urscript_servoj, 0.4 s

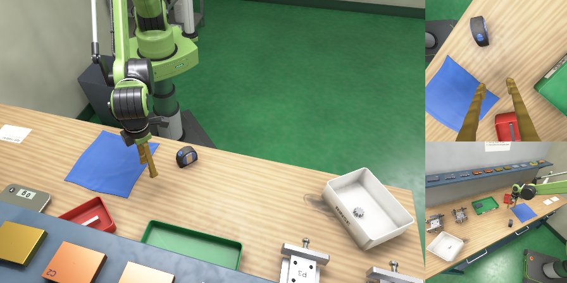R joints 23 36 122 0 89 -120, 770 -303 106, 0 -1 -100, 99 14 0, 49. Torso joints 265. Camera 1351 -375 837, -59 30 -75, 48 88 -2
servoj([0.3939, 0.6200, 2.1334, -0.0057, 1.5497, -2.1004])
rq_move(125)
set_torso([0.265])

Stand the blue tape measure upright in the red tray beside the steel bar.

servoj([0.2825, 0.5349, 2.1836, -0.0012, 1.5608, -1.9962])
rq_move(115)
